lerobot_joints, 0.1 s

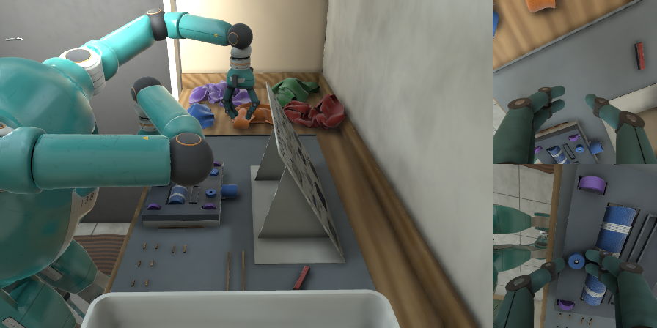R joints 108 18 -70 115 85 -97 106, 282 90 65, 1 0 -100, 97 23 1, 30, tips 0 -24 145, 12 24 146, -12 23 147. L joints 108 91 -78 102 -77 87 8, 497 360 134, 0 -1 -100, 89 -45 1, 30, tips 0 24 145, 12 -23 146, -12 -22 146. Torso joints 401. Base. Camera 490 -807 606, 2 87 -49, 100 -2 0
{"right_j1.pos": 108.0, "right_j2.pos": 18.3, "right_j3.pos": -69.9, "right_j4.pos": 115.5, "right_j5.pos": 85.3, "right_j6.pos": -97.0, "right_j7.pos": 105.6, "right_grip.pos": 24, "right_thumb_x.pos": 0.0, "right_thumb_y.pos": -23.6, "right_thumb_z.pos": 145.2, "right_index_x.pos": 11.5, "right_index_y.pos": 23.9, "right_index_z.pos": 146.3, "right_middle_x.pos": -11.5, "right_middle_y.pos": 23.4, "right_middle_z.pos": 146.6, "left_j1.pos": 107.9, "left_j2.pos": 90.7, "left_j3.pos": -78.4, "left_j4.pos": 101.5, "left_j5.pos": -77.1, "left_j6.pos": 87.0, "left_j7.pos": 8.5, "left_grip.pos": 23, "left_thumb_x.pos": 0.0, "left_thumb_y.pos": 24.2, "left_thumb_z.pos": 145.2, "left_index_x.pos": 11.5, "left_index_y.pos": -22.6, "left_index_z.pos": 146.4, "left_middle_x.pos": -11.5, "left_middle_y.pos": -22.4, "left_middle_z.pos": 146.1, "t1.pos": 400.7, "forward.pos": 0.0, "left.pos": 0.0, "turn_left.pos": 0.0}

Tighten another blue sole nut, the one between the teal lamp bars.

{"right_j1.pos": 108.4, "right_j2.pos": 18.8, "right_j3.pos": -70.3, "right_j4.pos": 115.3, "right_j5.pos": 86.0, "right_j6.pos": -96.2, "right_j7.pos": 75.7, "right_grip.pos": 24, "right_thumb_x.pos": 0.0, "right_thumb_y.pos": -23.9, "right_thumb_z.pos": 145.2, "right_index_x.pos": 11.5, "right_index_y.pos": 23.6, "right_index_z.pos": 146.0, "right_middle_x.pos": -11.5, "right_middle_y.pos": 23.7, "right_middle_z.pos": 146.9, "left_j1.pos": 107.9, "left_j2.pos": 90.7, "left_j3.pos": -78.4, "left_j4.pos": 101.5, "left_j5.pos": -77.1, "left_j6.pos": 87.0, "left_j7.pos": 8.5, "left_grip.pos": 24, "left_thumb_x.pos": 0.0, "left_thumb_y.pos": 23.5, "left_thumb_z.pos": 145.5, "left_index_x.pos": 11.5, "left_index_y.pos": -22.6, "left_index_z.pos": 146.3, "left_middle_x.pos": -11.5, "left_middle_y.pos": -21.8, "left_middle_z.pos": 146.1, "t1.pos": 400.7, "forward.pos": -0.1, "left.pos": 0.0, "turn_left.pos": 0.0}
